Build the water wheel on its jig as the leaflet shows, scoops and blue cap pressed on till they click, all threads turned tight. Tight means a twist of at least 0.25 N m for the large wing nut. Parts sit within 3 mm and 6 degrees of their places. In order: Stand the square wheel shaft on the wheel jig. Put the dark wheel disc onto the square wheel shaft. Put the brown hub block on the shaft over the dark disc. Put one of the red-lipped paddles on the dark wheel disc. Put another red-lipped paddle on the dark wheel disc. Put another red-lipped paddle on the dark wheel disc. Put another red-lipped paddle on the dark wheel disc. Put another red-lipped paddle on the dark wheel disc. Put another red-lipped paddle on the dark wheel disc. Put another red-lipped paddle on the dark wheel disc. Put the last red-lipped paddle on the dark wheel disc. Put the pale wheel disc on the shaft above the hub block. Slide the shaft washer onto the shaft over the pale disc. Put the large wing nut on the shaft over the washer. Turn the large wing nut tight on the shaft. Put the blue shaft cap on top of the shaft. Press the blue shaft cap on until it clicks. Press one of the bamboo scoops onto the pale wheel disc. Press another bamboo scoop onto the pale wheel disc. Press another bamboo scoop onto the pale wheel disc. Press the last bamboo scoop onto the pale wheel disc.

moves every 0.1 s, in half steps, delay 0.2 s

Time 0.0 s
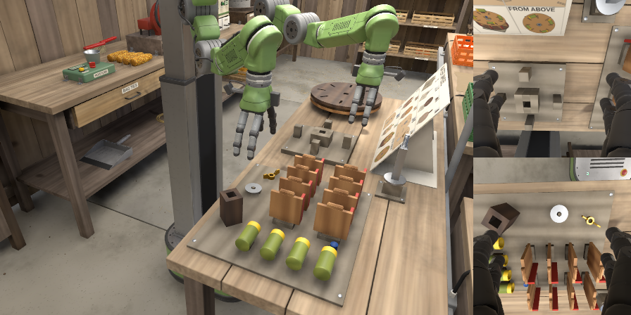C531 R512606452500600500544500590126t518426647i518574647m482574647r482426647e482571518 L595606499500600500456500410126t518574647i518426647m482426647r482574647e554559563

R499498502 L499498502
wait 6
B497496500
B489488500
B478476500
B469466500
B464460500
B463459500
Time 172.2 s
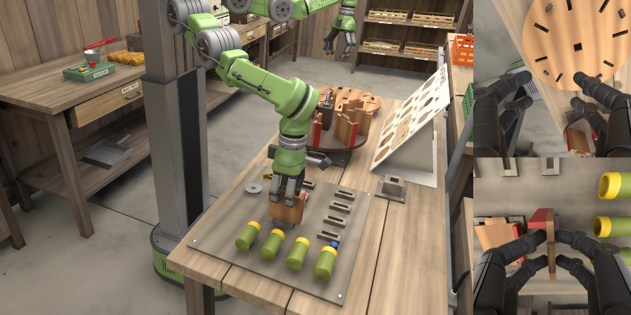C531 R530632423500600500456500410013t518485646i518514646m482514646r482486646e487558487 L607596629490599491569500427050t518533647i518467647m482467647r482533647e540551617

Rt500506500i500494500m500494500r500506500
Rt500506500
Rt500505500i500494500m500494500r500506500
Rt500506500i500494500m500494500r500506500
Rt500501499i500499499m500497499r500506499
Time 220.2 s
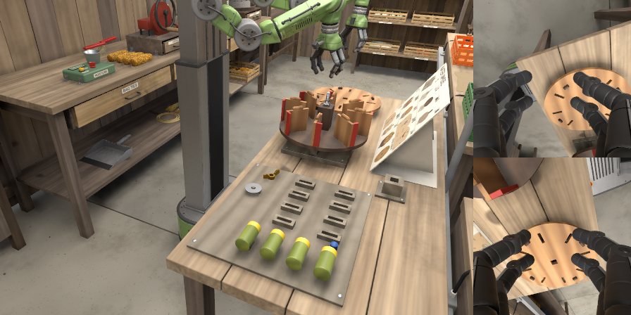C531 R587605585509599509431500573050t518467646i518533647m482533647r482468647e509567573 L635604673489599491569501427050t518533647i518467647m482467647r482533647e566553666

R496596499 L543572437
R495588497 L543574437
R495566497 L540570441
R496544499501500498500 L537562448
R498520500 L528548461
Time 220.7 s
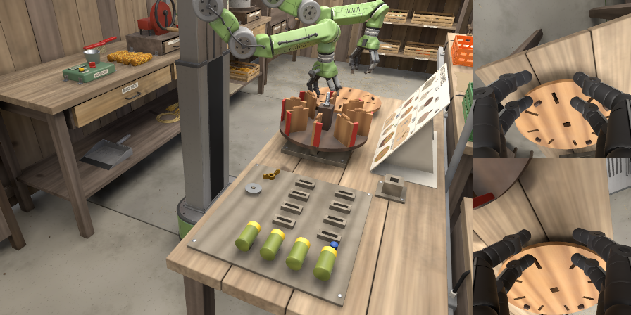C531 R586630585509599509431499573050t518467646i518533647m482533647r482468647e504573572 L648624657489599491568501427050t518533647i518467647m482467647r482533647e576560661

L518532471
L507514484
hold
hold
hold
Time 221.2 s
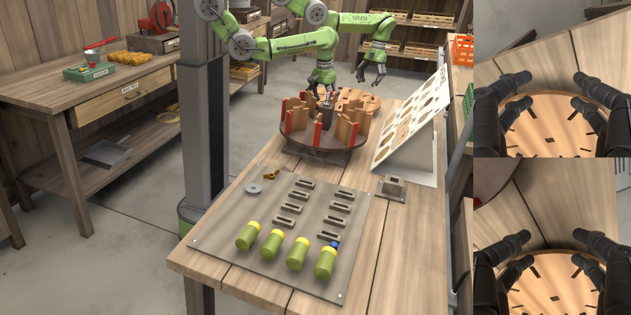C531 R586634585510599510431500573050t518467646i518533647m482533647r482468647e503575572 L654634649489599491569501427050t518533647i518467647m482467647r482533647e583561657

hold
hold
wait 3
R500512502 L494512499
R503526505 L491526498
R504538507 L493538497500498498500
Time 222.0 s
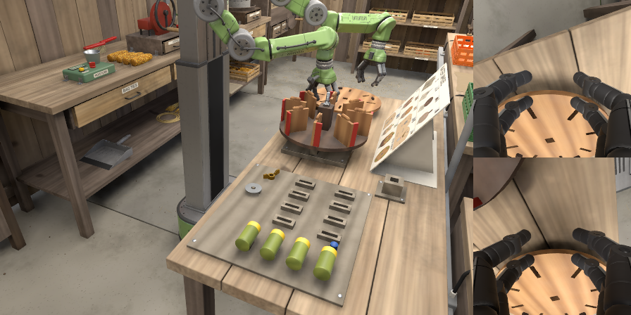C531 R586634585510599510431500573050t518467646i518533647m482533647r482468647e503575572 L654633649490599491569500427050t518533647i518467647m482467647r482533647e583561657

R503544505 L495542495
R503536503 L493534497
R501520504500498498500 L493520496500500500500
R501508506 L490508494
R506502507 L488500491
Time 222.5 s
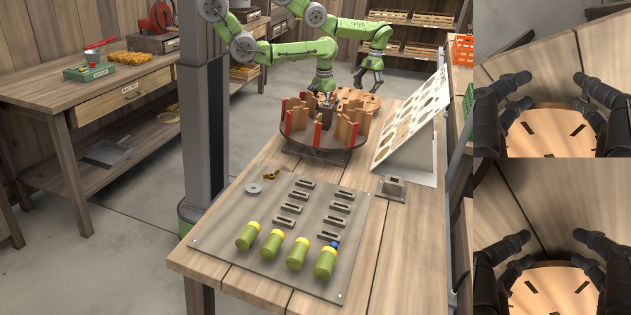C531 R588644587510599510431500572050t518467646i518533647m482533647r482468647e505577573 L652643648490599490569500428050t518533647i518467647m482467647r482533647e583564657

R508500506 L488496491
R506498507 L488498491
R506498507500500500500
R505496505r500499500
Lr500499499
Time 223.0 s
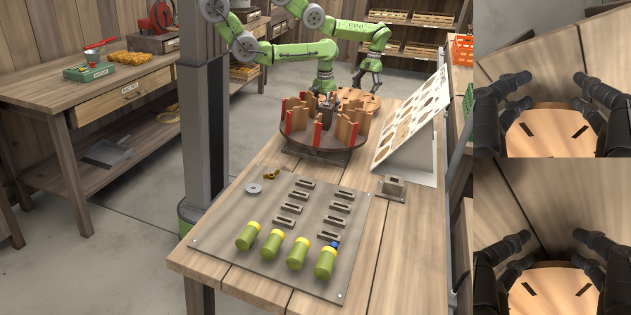C531 R589645588510599509431500572050t518467646i518533647m482533647r482467647e507577573 L651644647491599491569500428050t518533647i518467647m482467647r482533647e581565657

Rm500499500
Rr500499500 L488500493
R503484503 L488490493m500501500
R503472503 L488476493
R507456504 L490462492
R505444503 L489452490
